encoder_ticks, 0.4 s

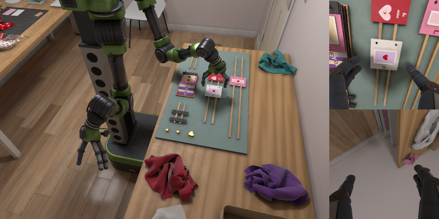R joints 78 5 135 -35 -111 -65, 120 -688 160, 16 -74 -65, 90 -16 41, 126, tips 0 -75 146, 12 74 147, -12 74 147. L joints -34 22 105 -21 -92 -153, 540 -46 80, -1 0 -100, 100 0 -1, 100, tips 0 59 145, 12 -58 147, -12 -58 147. Torso joints 584. Base. Camera 540 -1070 985, -19 64 -74, 97 24 -4
2938,2106,3588,1648,785,1310,126,0,-75,146,12,74,147,-12,74,147,1659,2294,3244,1812,999,304,100,0,59,145,12,-58,147,-12,-58,147,584,0,0,2048

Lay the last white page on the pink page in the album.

2938,2106,3588,1648,785,1310,126,0,-75,146,12,74,147,-12,74,147,1657,2289,3223,1809,1030,316,101,0,59,145,12,-59,147,-12,-59,147,584,0,0,2048
